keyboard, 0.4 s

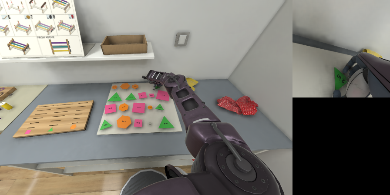R 87 551 626, 0 100 0, 61 0 79, 25, tips 13 13 91, 13 65 92, 6 36 62, -9 34 56, -18 33 50. Base. Head -28 47. Camera 561, 0 73 68, 100 0 0

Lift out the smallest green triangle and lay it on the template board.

> d1 f4
